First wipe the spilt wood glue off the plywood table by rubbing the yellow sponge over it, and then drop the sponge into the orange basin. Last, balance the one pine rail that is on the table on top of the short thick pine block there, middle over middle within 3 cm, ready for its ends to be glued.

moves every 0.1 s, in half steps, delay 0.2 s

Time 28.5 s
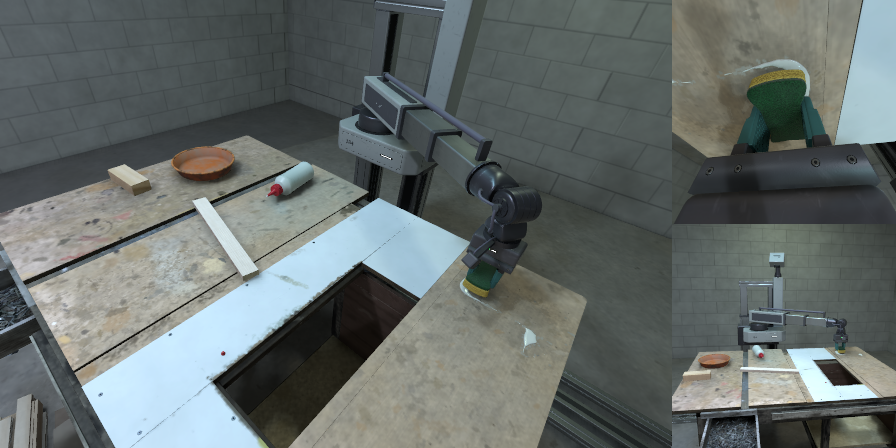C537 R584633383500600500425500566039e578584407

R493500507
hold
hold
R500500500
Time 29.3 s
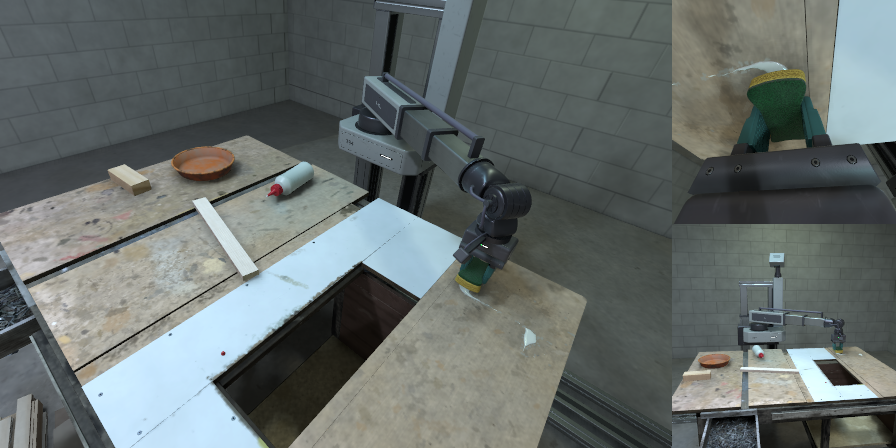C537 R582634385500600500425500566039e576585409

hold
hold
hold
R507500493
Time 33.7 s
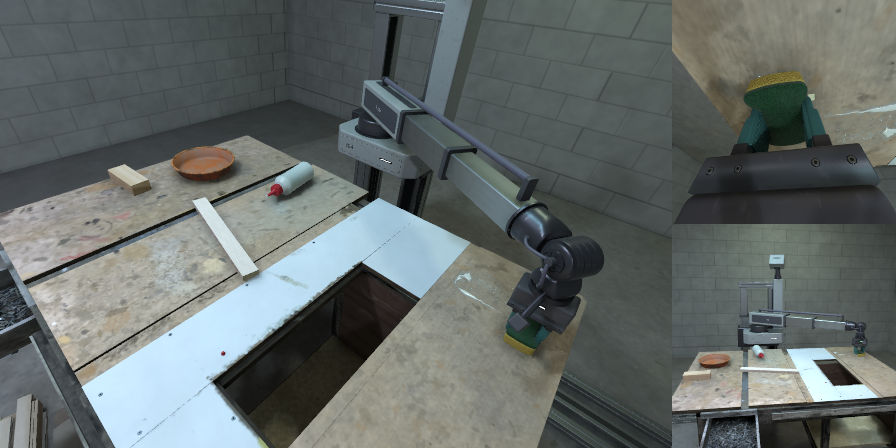C537 R594636351500600500425500566040e588587375

R470500526
R470500526
R470500526
R470500526
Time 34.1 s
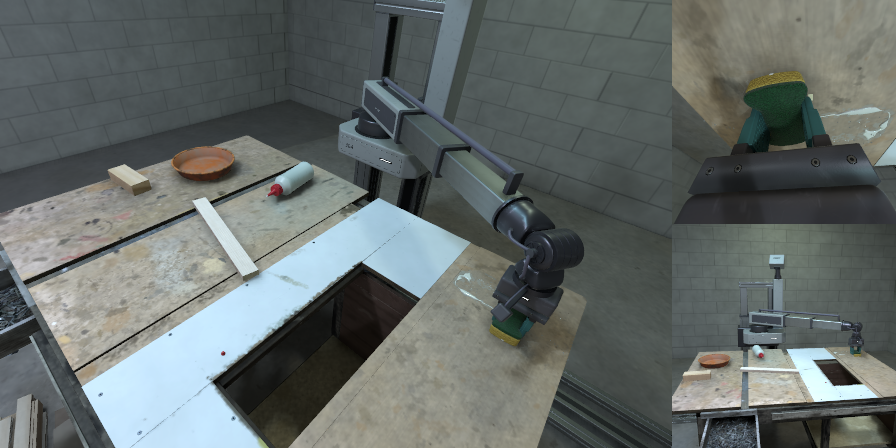C537 R588636356500600500425500566040e583587379

R470500526
R470500526
R473500525
R482500516
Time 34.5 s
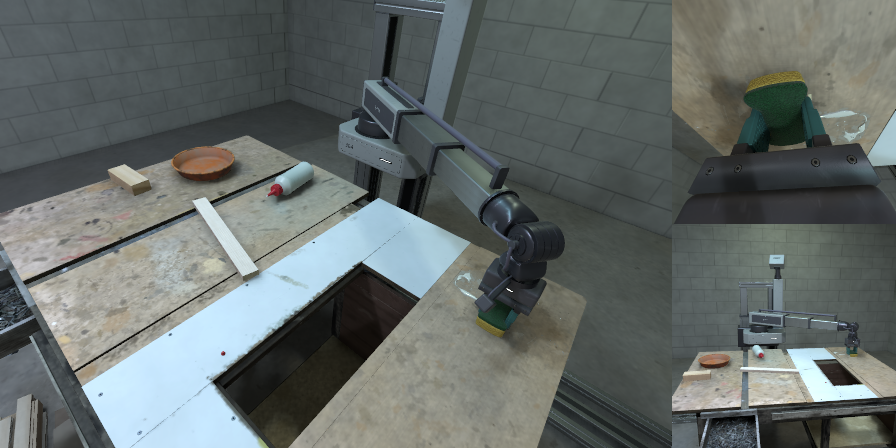C537 R583636360500600500425500566040e578587384

R490500508
hold
hold
R499500502
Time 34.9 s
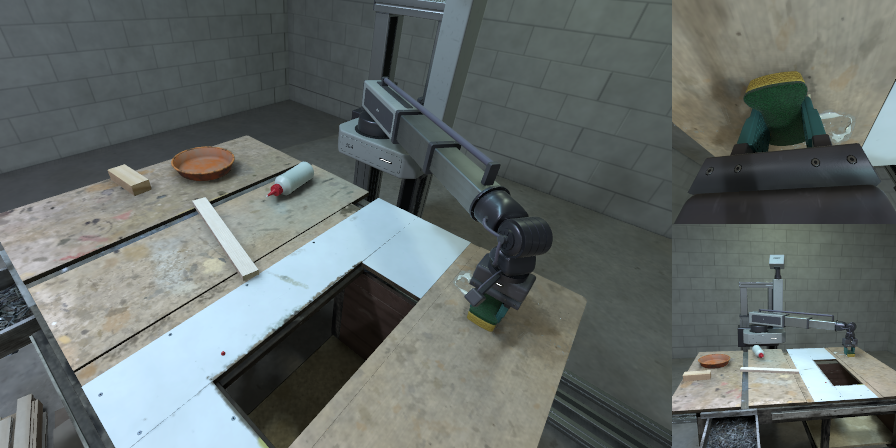C537 R582636362500600500425500566040e576587386

R494500505
R485500514
R475500522
R470500526
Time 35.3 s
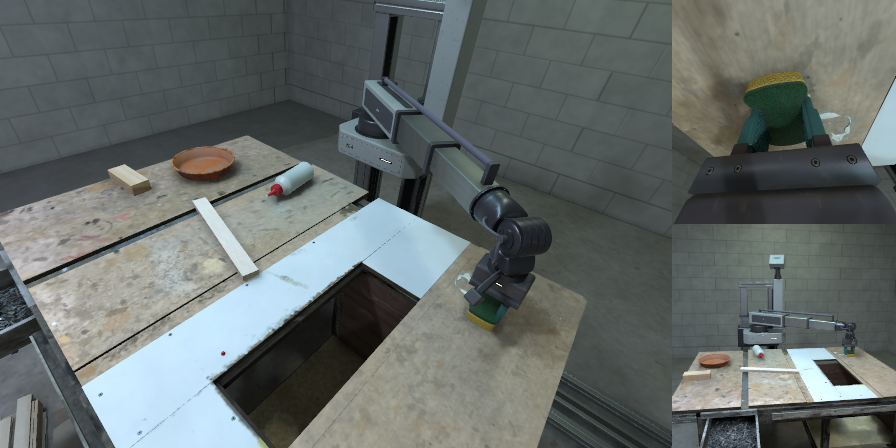C537 R581636363500600500425500566040e575587387

R470500526
R470500526
R470500526
R470500526
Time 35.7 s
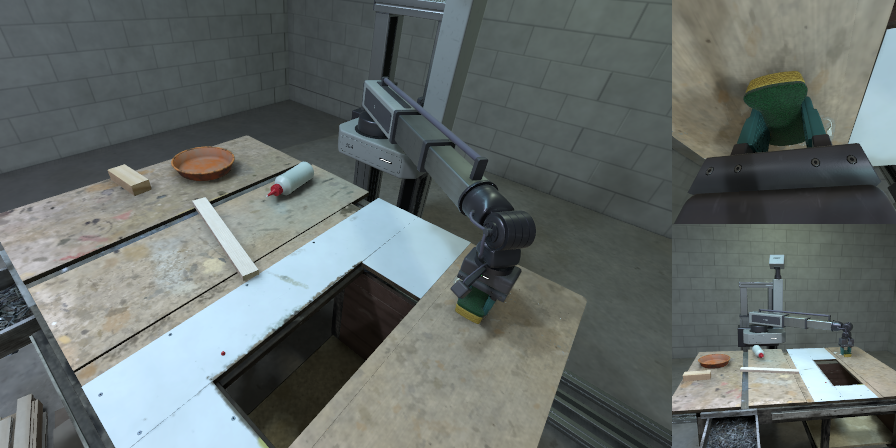C537 R576636367500600500425500566040e571587392

R472500524
R475500522
R480500518
R488500511
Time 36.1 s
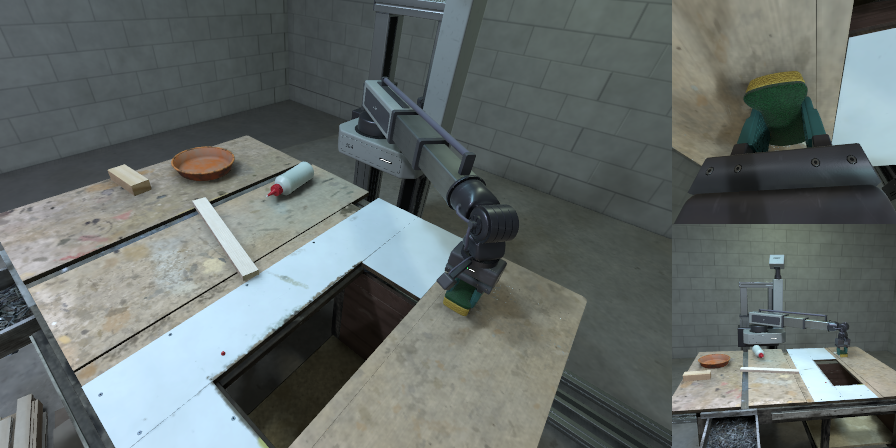C537 R571636372500600500425500566040e566587396

hold
hold
hold
hold
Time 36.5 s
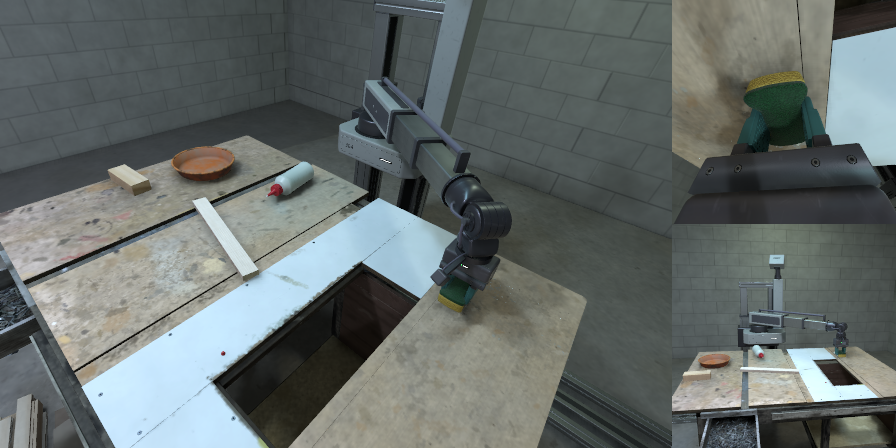C537 R569636373500600500425500566040e565587397

hold
hold
hold
hold
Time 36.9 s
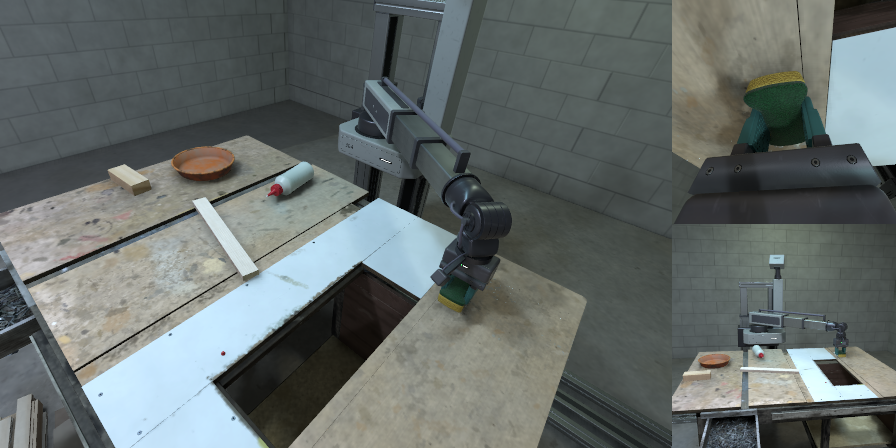C537 R569636373500600500425500566040e565587397

hold
R497496501
R497486501e499486502
R499476502e499476502
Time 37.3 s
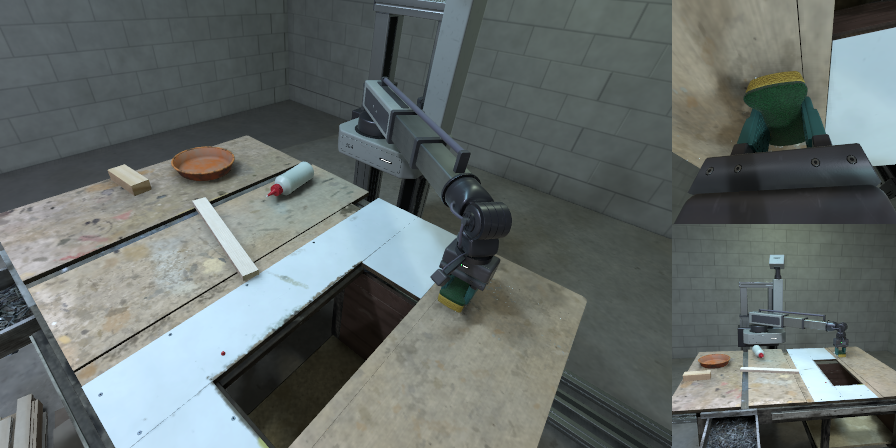C537 R569636373500600500425500566040e565587397

R499476502e499476502
hold
hold
hold
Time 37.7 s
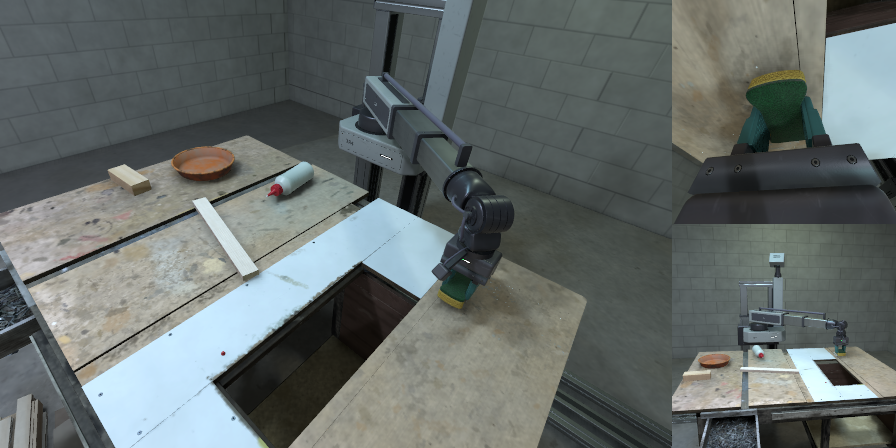C537 R569632373500600500425500566039e565583398

R502500508
R503500517
R505500535
R508500549
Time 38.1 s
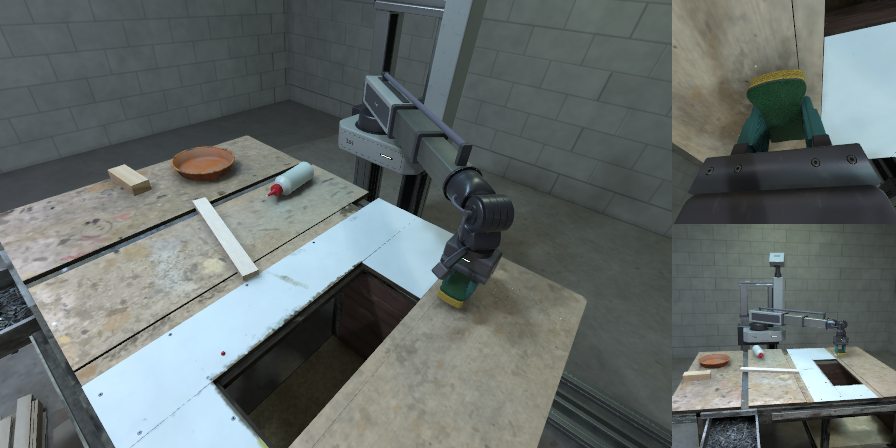C537 R569632374500600500425500566039e565584399

R509500562
R510500560
R507500546
R504500529
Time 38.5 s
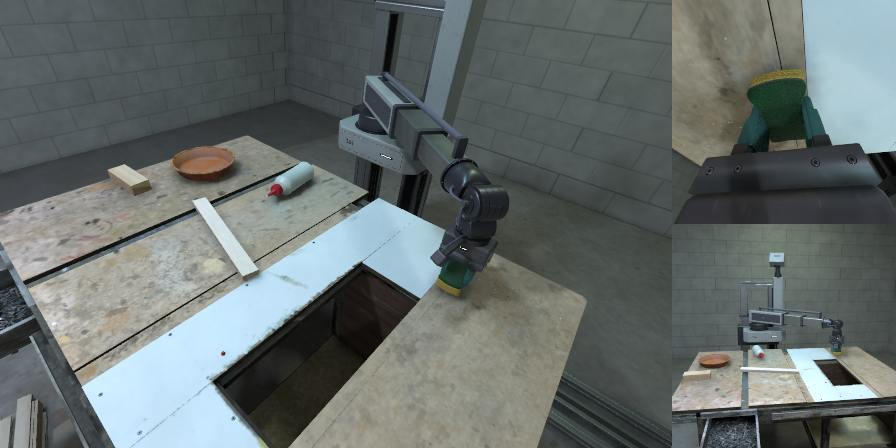C537 R571632385500600500425500566039e566584409

R502500516
hold
hold
hold
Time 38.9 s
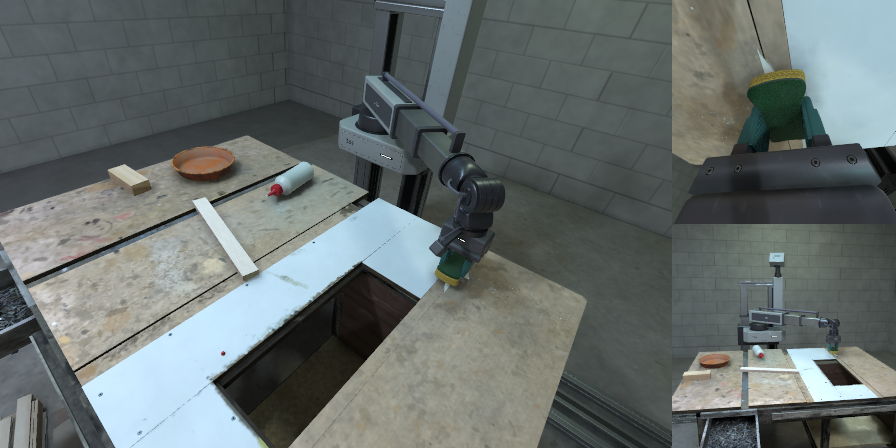C537 R571632389500600500425500566039e567584413

hold
R500506500e498506499
R500516500e500516500
R500524500e500524500
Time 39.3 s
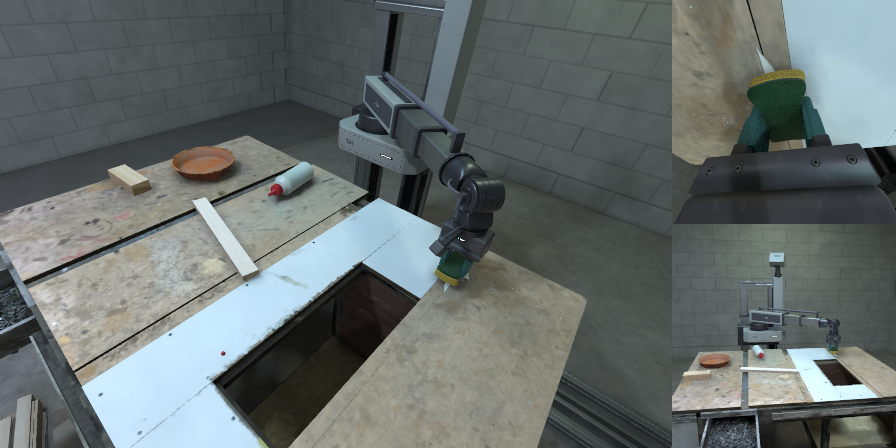C537 R571633389500600500425500566039e567584413

R500522500e500522500
hold
hold
hold
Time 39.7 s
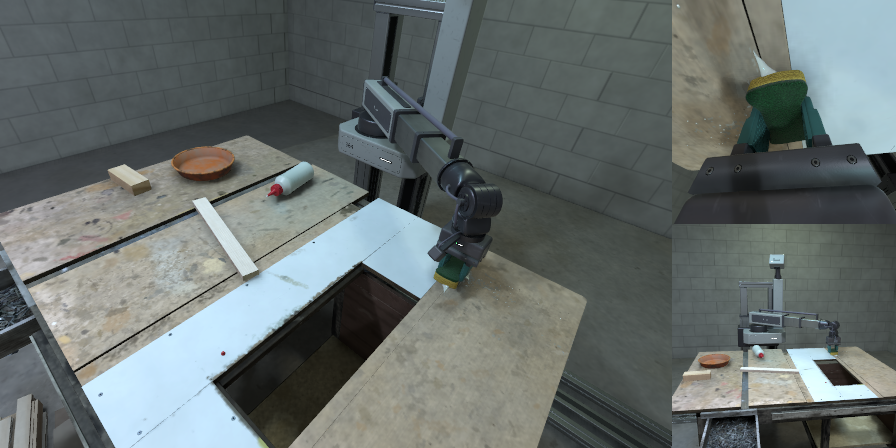C537 R571636389500600500425500566040e567587413

R504500493
R510500490
R515500486
R517500485
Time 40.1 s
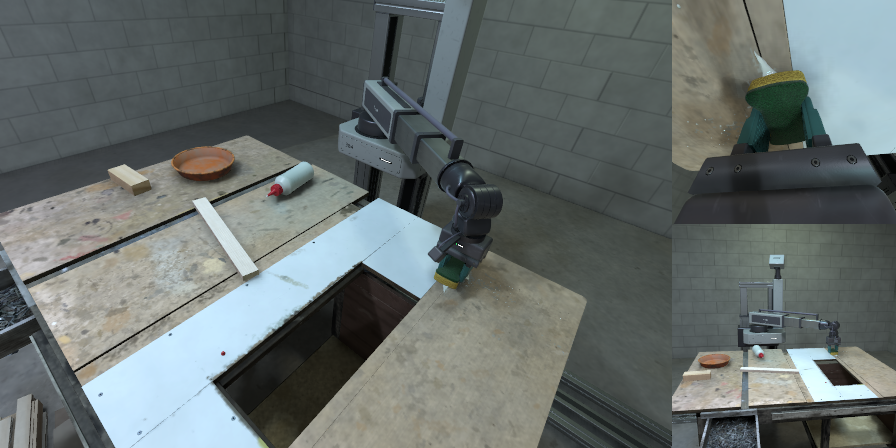C537 R572636388500600500425500566039e567587412

R518500484
R518500484
R518500484
R518500484
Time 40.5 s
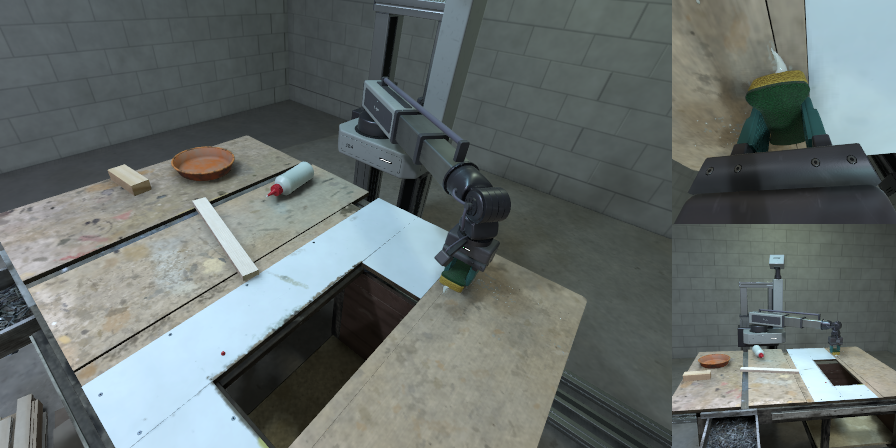C537 R575636385500600500425500566040e570587410

R520500482
R520500482
R520500482
R518500484
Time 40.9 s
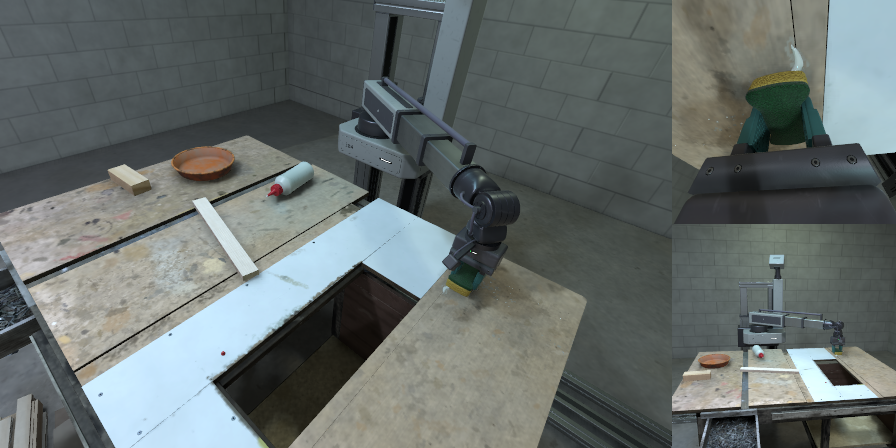C537 R578636382500600500425499566040e573587407

R518500484
R518500484
R522500481
R523500480
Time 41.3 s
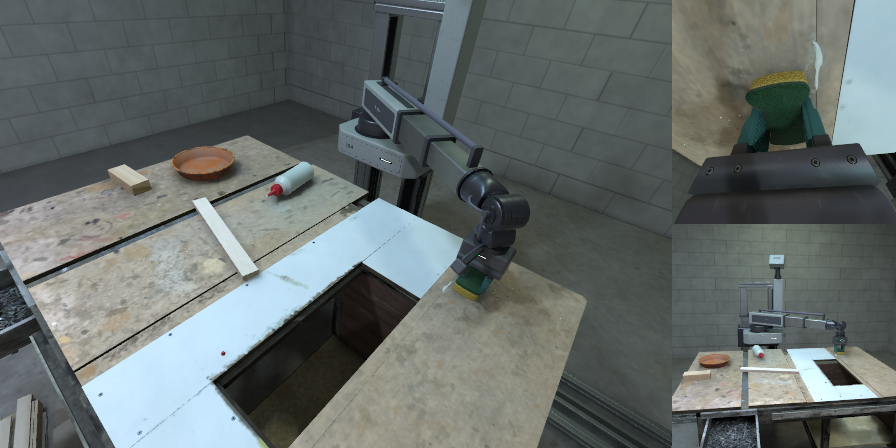C537 R581636380500600500425499566040e575587404

R527500477
R527500477
R527500477
R527500477
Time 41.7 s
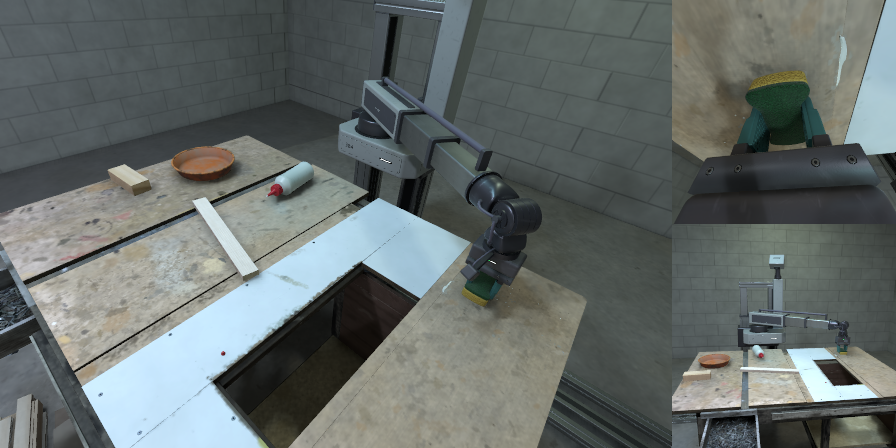C537 R586636376500600500425499566040e579587400

R527500477
R528500476
R527500477
R527500477
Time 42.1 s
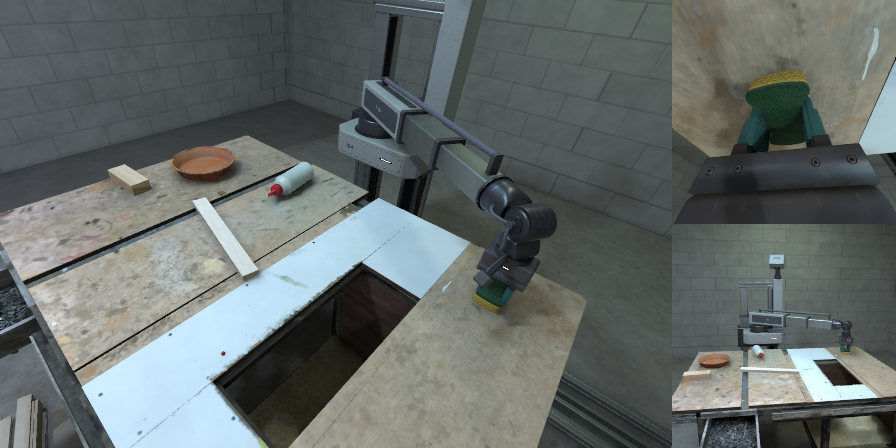C537 R590636372500600500425499566040e584587396

R527500477
R527500477
R527500477
R529500479
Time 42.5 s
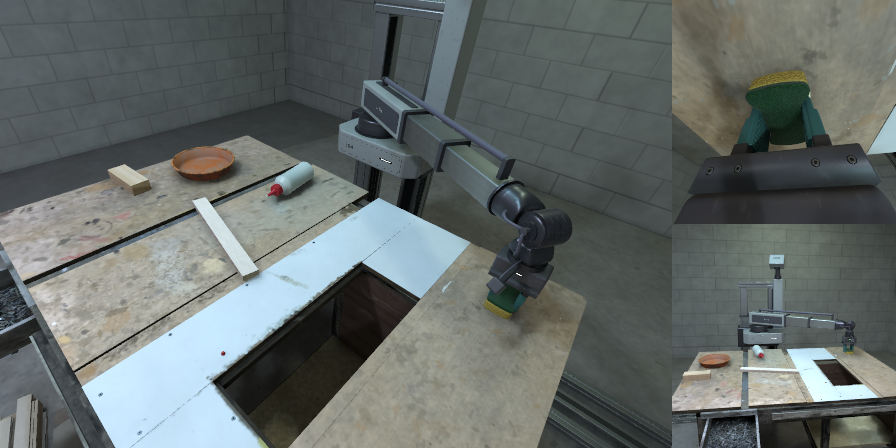C537 R595636368499600500425499566040e588587392

R530500477
R527500477
R525500478
R521500483
